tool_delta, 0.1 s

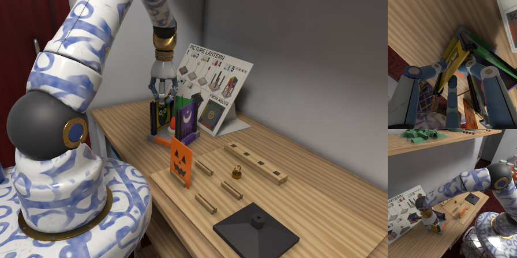R -92 359 892, -3 100 2, 86 4 -51, 21, tips 0 -19 147, 16 9 146, -16 9 147. Base. Camera 496, 2 46 89, 100 -5 0

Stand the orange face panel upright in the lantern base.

R500499485500500500502t500499500i501500500m499501500 B500500500
